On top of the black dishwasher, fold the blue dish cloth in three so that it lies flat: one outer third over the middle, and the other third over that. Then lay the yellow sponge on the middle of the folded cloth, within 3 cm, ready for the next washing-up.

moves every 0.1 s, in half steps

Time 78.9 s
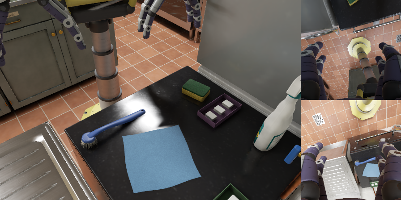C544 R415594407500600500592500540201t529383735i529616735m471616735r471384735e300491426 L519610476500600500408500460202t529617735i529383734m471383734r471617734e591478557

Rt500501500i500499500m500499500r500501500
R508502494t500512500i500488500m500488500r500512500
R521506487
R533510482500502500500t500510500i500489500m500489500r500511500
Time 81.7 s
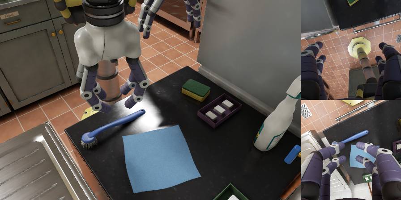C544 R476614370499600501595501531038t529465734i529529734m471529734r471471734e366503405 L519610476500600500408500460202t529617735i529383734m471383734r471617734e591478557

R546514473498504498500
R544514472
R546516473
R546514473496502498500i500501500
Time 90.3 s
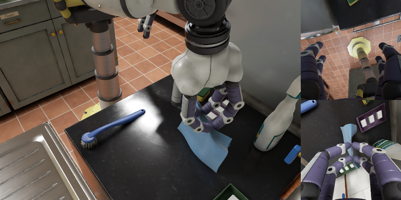C544 R538617356517599504595483525000t529489734i529515734m471520733r471494733e422538412 L519610476500600500408500460202t529617735i529383734m471383734r471617734e591478557

R514486503500500494500
R502500498502500494500
R490510495502500494500
R480522495503500490500
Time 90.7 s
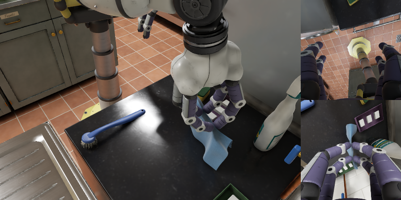C544 R538617355519598505595480524000t529489734i529515734m471520733r471494733e420537410 L519610476500600500408500460202t529617735i529383734m471383734r471617734e591478557

R472530494503500488500
R463534490505500486500
R457536488507500484500
R451536487507498482500
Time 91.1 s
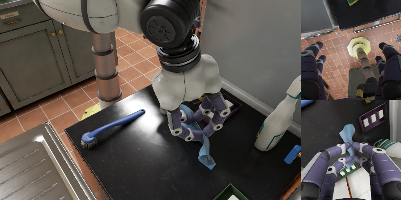C544 R531625353529595507592470524000t529489734i529515734m471520733r471494733e403535401 L519610476500600500408499460202t529617735i529383734m471383734r471617734e591479558

R447536487507498480500
R447536487507500482500e402512458
R449536485507500484500
R447534485507500484500
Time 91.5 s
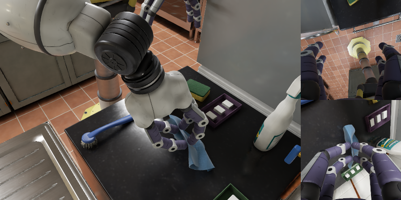C544 R520632351541591510588458523000t529489734i529515734m471520733r471494733e382537392 L519610476500600500408499460202t529617735i529383734m471383734r471617734e591479558

R445534485507500484500
R445534485505498486500
R447532487505498486500
R447530487505500488500
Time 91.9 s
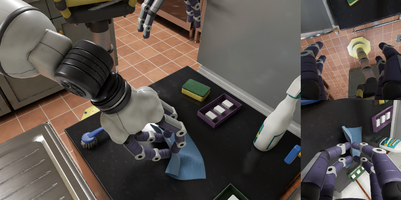C544 R509639348551585512583448522000t529489734i529515734m471520733r471494733e364543386 L519610476500600500408499460202t529617735i529383734m471383734r471617734e591479558

R449526485505500488500
R455520487504500492500
R459518490504500494500
R465514490
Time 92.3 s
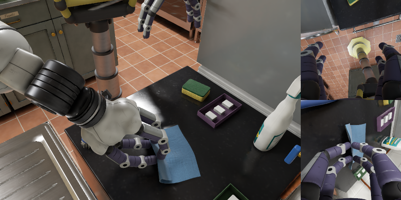C544 R501642346555582514580443521000t529489734i529515734m471520733r471494733e350548384 L519610476500600500408500460202t529617735i529383734m471383734r471617734e591479558

R465512490502498498500
R470508492
R474508495500500498500
R484504497
